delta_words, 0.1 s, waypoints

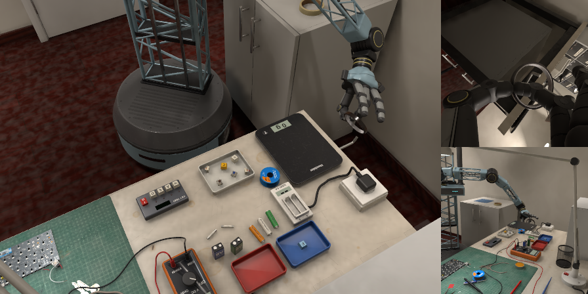R 390 954 860, -26 47 -84, 33 -78 -53, 0, tips 0 -14 158, 30 104 171, 0 7 161, -30 105 172. Camera 1657, -3 78 62, 100 3 0

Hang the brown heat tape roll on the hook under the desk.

R left 2 down 3 near 30 tipnear 1t500503499i500500500m500495497r500499501
